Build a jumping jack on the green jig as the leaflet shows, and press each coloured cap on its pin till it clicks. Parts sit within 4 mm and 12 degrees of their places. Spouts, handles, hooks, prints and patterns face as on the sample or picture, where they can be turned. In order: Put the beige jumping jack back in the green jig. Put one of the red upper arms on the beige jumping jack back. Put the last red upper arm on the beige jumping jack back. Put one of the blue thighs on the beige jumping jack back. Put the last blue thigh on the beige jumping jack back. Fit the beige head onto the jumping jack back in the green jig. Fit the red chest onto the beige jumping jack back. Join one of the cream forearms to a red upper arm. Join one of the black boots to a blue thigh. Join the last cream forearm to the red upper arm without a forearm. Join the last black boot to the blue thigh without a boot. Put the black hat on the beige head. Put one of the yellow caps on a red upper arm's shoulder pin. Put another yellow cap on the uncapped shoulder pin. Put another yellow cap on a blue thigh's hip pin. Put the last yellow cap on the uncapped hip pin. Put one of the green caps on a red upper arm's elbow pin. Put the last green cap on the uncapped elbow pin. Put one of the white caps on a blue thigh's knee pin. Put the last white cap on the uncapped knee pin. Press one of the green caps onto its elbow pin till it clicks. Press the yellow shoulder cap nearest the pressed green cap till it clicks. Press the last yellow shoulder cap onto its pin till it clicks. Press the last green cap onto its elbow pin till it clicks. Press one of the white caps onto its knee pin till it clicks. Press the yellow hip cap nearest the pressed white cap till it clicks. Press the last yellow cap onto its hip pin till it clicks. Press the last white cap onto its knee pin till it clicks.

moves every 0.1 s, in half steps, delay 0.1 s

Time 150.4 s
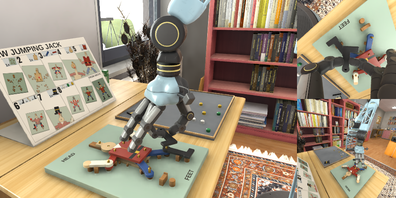C521 R512582396499600499411499455012t500481658i530615664m500516660r470616664e585425389

R489504443499460502500e508500489
R491504444499462502500e505498493
R489508446499462502500e505502493
R491510444499460502500e502504494
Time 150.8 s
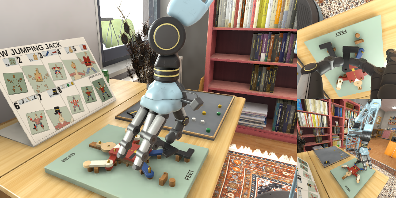C521 R509583385499600498427498432012t500481658i530615664m500516660r470616664e585427386

R492514443499460502500e499508494
R490522451499466502500e495512494
R493534465499476502500e492518494
R495532479500486500500e492512497
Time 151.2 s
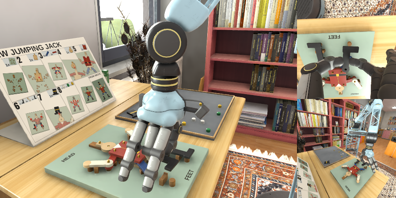C521 R507585374499600498448498414012t500481658i530615664m500516660r470616664e584431384

R499518492500494500500
R500504497
hold
hold
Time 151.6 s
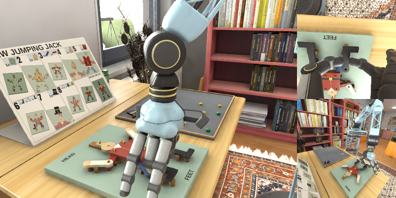C521 R507589371499600498454498411012t500481658i530615664m500516660r470616664e582434383

R500508500503498500500
R500512500504498498500
R500514500504498498500
R500512500
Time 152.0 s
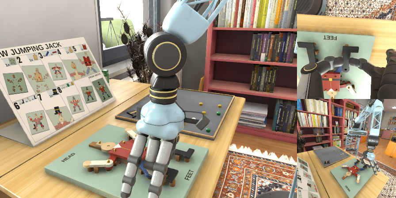C521 R507590371499600499455499411012t500481658i530615664m500516660r470616664e582435382

R502508501
hold
R500502500
hold
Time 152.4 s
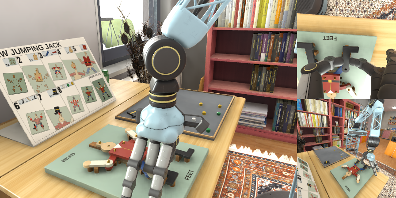C521 R507592371500600500455500411012t500481658i530615664m500516660r470616664e582437382

R500502500
R500512500
R500520500
R500518500500498500500
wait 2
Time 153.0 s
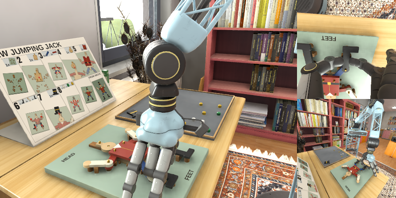C521 R507594371500600500456500410012t500481658i530615664m500516660r470616664e581438382

R500504500m500498499
Rt500501500m500499500
Rt500499500m500501500
R499504502
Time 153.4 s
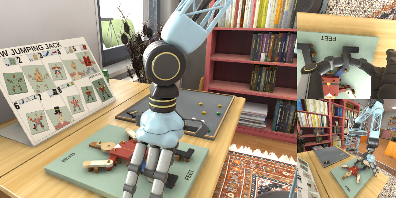C521 R507595371500600500456500410013t500481658i530615664m500516660r470616664e580438382

Rt500498500m500502500
Rt500498500m500502500
Rt500497500m500503500
Rt500498500i500504497r500504497
R500498500t500499500i500506495r500506495
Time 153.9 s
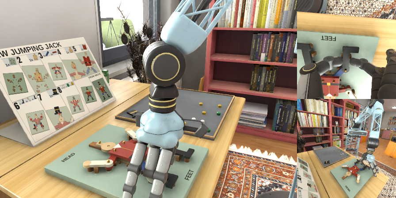C521 R507595371500600500456500410018t500478658i530616664m500519660r470616664e580439382

R500476507500502500500t500497500i500507494m500504500r500507494
R495454521t500493500i500505496m500507500
R487448560500506500500t500491501i500504497m500509500r500503497
R479458598500510500500t500492500r500502498e497454552
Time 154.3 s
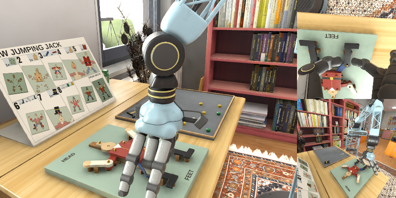C521 R506588374499600500455500411027t500474658i530623658m500524660r470623658e582435383

R472474625500512500500t500495500e484462564
R471488634498512499500e477472570
R469496640500514500500t500499500
R470502646500514500500
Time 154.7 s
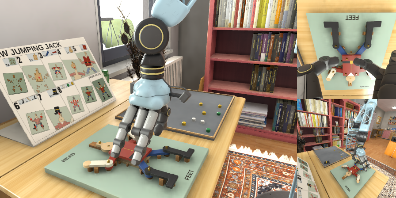C521 R501583399499600499448499415038t500468658i530625657m500529660r470624657e578429395

R468502644500514500500
R468502644499514502500e470492580
R470502643499514502500e474496575
R470502643500514500500
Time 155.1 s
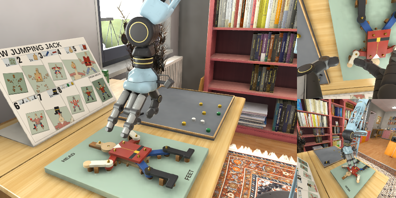C521 R495583429499600499439498420039t500468658i530625657m500529660r470624657e570428412

R470502643500514500500
R470504643499514502500
R471508637499514502500e478512575
R474516626500514500500
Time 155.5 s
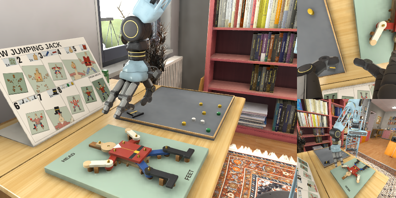C521 R489584458499600498432498427039t500468658i530625657m500529660r470624657e564431429

R476530610500512500500
R478540593500508503500
R489550561500506503500
R494550525
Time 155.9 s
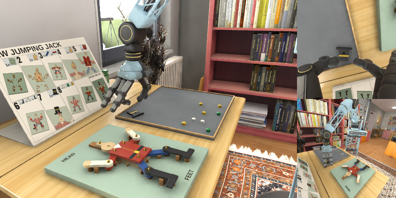C521 R484590479498600498427497432039t500468658i530625657m500529660r470624657e558439443

R498534503
hold
hold
R501500498
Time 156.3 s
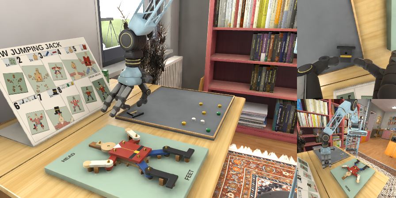C521 R484595481498600498426497433039t500468658i530625657m500529660r470624657e555444446

hold
hold
hold
R501502498
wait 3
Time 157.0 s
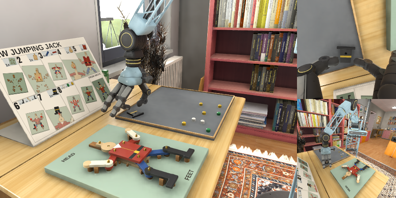C521 R484595481498600498426497433039t500468658i530625657m500529660r470624657e556443446

R500516500
R500528500
R500534500e493514495
R500528500
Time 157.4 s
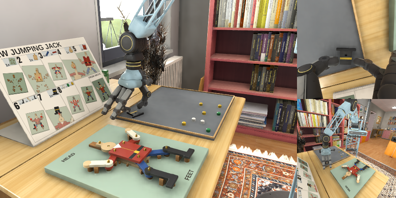C521 R484599481498600498426497433039t500468658i530625657m500529660r470624657e555445446

R500518500
R500506500500500500500
hold
hold
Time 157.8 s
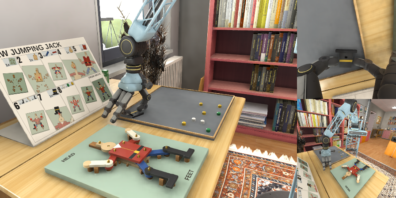C521 R484601481498600498426497433039t500468658i530625657m500529660r470624657e554448446

Rt500503500m500498500
Rt500506500m500495500
Rm500495500
Rt500504500m500495500
Rt500503500m500495500
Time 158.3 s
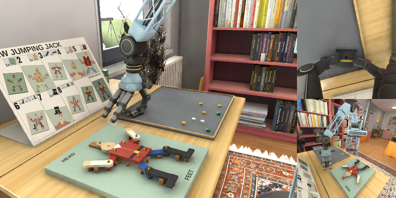C521 R484601481498600498426497433031t500472658i530625657m500526660r470624657e554448445

Rt500498500m500498499r500499501
Ri500498502r500497503
R500504500t500499499i500497503r500496503
R500502500t500501499i500496503m500497499r500495504
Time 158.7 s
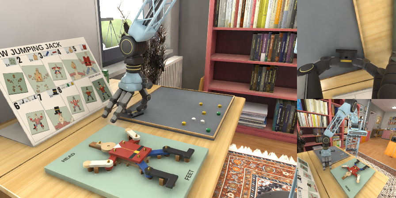C521 R484601481498600498426497433030t500471658i530624658m500524660r470623658e554448445

R500492500r500495504
R500478500i500498501
R500454500i500497503
R498438496i500497503r500499501
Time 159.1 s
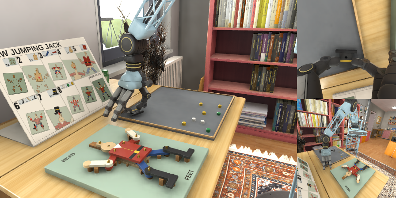C521 R484598481498600498426497433029t500471658i530620661m500524660r470617663e554446445

R489432470500494500500
R478440438501490498500i500501499
R465458404501486498500e516480436
R461476386501484498500e511496429
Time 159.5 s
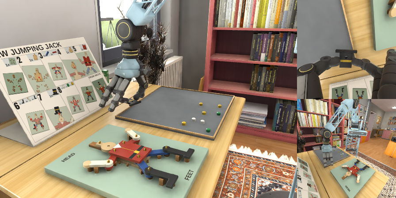C521 R481585473498600498429497430029t500471658i530618663m500524660r470617663e558438441

R457490378501482498500i500499500e505508430
R456498375501482498500e503516434
R456504373501482498500i500498502e502522438
R454504371500482500500e500528441
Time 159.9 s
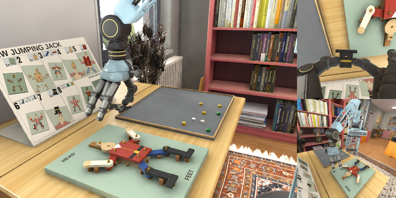C521 R472582448499600499438499421029t500471658i530617663m500524660r470617663e559441427

R457506378500482500500e501530444
R459510385500484500500i500501499e500534448
R464520396500484500500
R467528408499486502500
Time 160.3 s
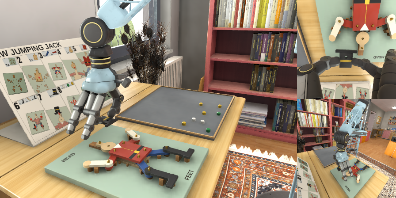C521 R463584423500600500448500414029t500471658i530617664m500524660r470617663e558449415

R477538439499492502500
R489540470499496502500
R499530492
hold
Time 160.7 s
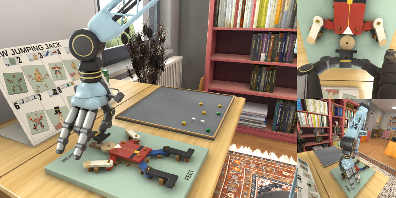C521 R459591412500600500453500412029t500471658i530616665m500524660r470617663e556459410

R500502500
hold
hold
R500508500
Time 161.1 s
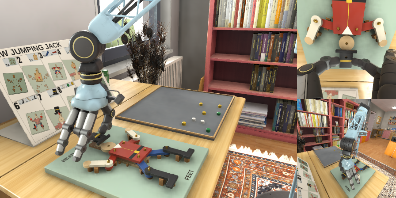C521 R459591412499600499453499412029t500471658i530616665m500524660r470617663e556460410

R498514499
R498516499
R500512500
R500506500502500501500
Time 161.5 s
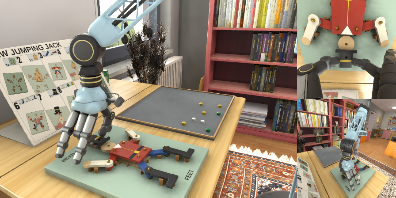C521 R459593412500600499453499412029t500471658i530616665m500524660r470617663e555461411

hold
R500502500
hold
hold
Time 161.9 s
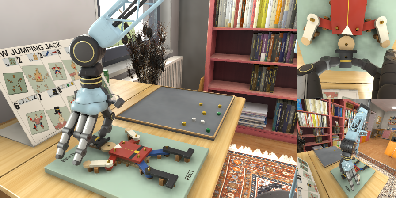C521 R459594412499600500453500412029t500471658i530616665m500524660r470617663e555462410

hold
R500506500
R500510500
hold
hold
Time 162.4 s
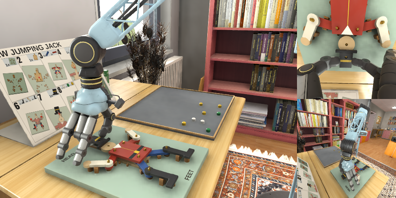C521 R459594412499600500453500412029t500471658i530616665m500524660r470617663e555462410

hold
R500504500
Rt500501500i500501499m500499500
Rt500499500i500501500m500501500
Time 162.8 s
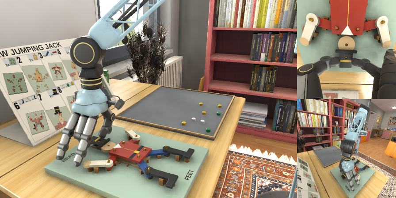C521 R459595412499600500453500412029t500471658i530616665m500524660r470617663e555462410

R500504500
Rt500498500i500501499m500502500
Rt500498500m500502500
Rt500496500m500504500
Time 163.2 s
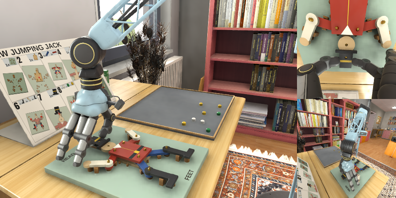C521 R459595412499600500453500412032t500470658i530616665m500525660r470617663e555462410

Ri500503498m500505500r500502498
Rt500498500i500506495r500505496
Ri500506495r500506495
R500500500t500504500i500505495m500498500r500506495
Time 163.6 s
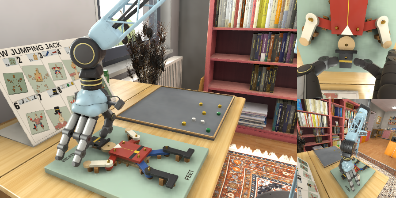C521 R459595412499600500453500412040t500467658i530619662m500530660r470620661e555462410

R507480505t500507500i500505495m500494500
R517456510t500509500m500491500
R549446528t500504500m500495500e532410500
R582456546t500502500m500495500e544390504
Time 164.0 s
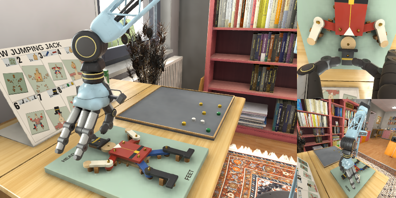C521 R461589413499600500453499412027t500474658i530619662m500523660r470624657e556458410

R607472564498500499500t500501500m500496500e546386518
R619484570t500502500
R626496575t500504500
R629500574t500500499m500498499
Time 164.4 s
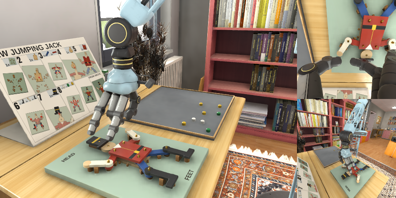C521 R483584426498600499454498411021t500475658i530619662m500519660r470624657e564437414

R632502577t500503498i500503497m500494497r500497503e541418546
R632504577498500499500t500502500i500505495m500501500r500501500e540424551
R627508573t500501500i500505495m500499500r500500501
R619512570t500501501i500505496m500503502r500501499
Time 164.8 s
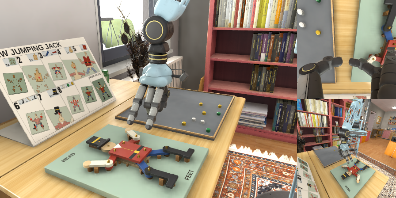C521 R510584441498600498454497411016t500478657i530618662m500517659r470625657e572421424

R605524563
R591536555t500501500i500505496
R562550537i500504496
R533554519
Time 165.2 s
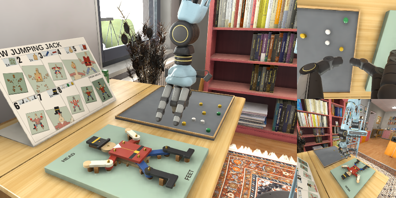C521 R531589453498600498454497411017t500478658i530623659m500518660r470625657e574415438

R511540505
R502518501i500501499
hold
hold
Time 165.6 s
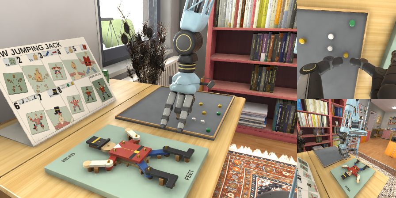C521 R533595454499600498454498411017t500479658i530625657m500519660r470625657e571419443

R500516500498500499500
R500530500
R500534500
R500528500
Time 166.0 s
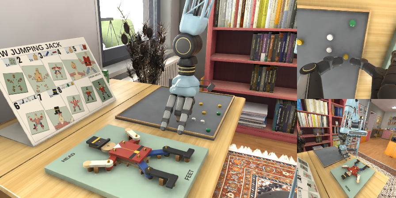C521 R533598454499600497454497411017t500479658i530625657m500519660r470625657e569421444

R500516500
hold
hold
hold
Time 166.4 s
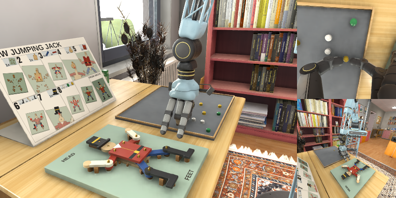C521 R533601454499600497454497411017t500479658i530625657m500519660r470625657e567423445

Rt500502500m500498500
Rt500505500m500495500
Rm500495500
Rt500504500m500495500
Rt500504500m500495500
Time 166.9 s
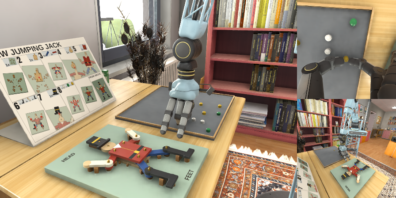C521 R533601454499600497454497411009t500483658i530625657m500514660r470625657e567423445

Rt500499500m500499499
Rt500500499i500496503m500497498r500496503
Ri500494505r500494505
R500500500t500502499i500494505m500497499r500493506
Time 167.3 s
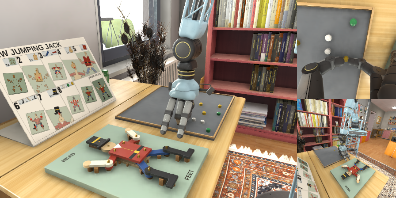C521 R533601454499600497454497411008t500482658i530623658m500513660r470622659e567423445

R500490500i500496504r500495504
R500476500i500496504r500496503e526466481
R500448500i500496503r500497502e543448471
R493428493i500499501
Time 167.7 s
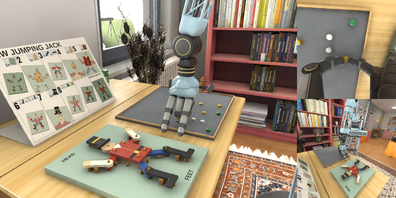C521 R533597454499600497454497411008t500482658i530618663m500513661r470616664e568421444

R466428468
R434444441i500500499
R409468418i500502499
R397484407i500501499e501522410
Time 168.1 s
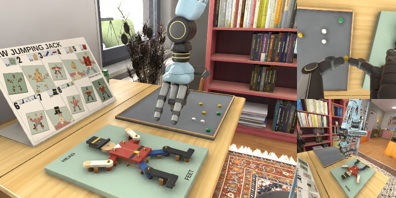C521 R524583446499600497454497411008t500482658i530616664m500513661r470615665e576414435

R392496403i500498501e490536414
R389500401e486544424
R392504403e484550437
R397508407e483554444
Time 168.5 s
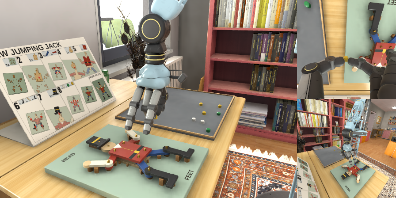C521 R502582427500600498454498411008t500482658i530614665m500513661r470615665e573422418

R404514414e479558453
R414522424e478558462
R437532448
R462538471
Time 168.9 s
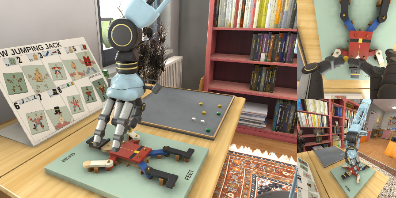C521 R483585410500600498453498412008t500482658i530614665m500513661r470615665e568436407

R485528490
hold
hold
hold
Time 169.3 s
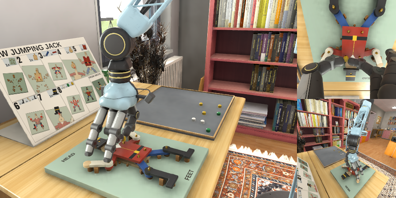C521 R480589407500600498453498412008t500482658i530614665m500513661r470615665e565443405

hold
hold
R500508500
R500514500
R500516500
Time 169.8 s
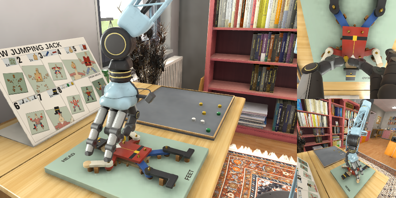C521 R480589407499600498454497412008t500482658i530614665m500513661r470615665e565443405

R500512500
R500508500
hold
hold
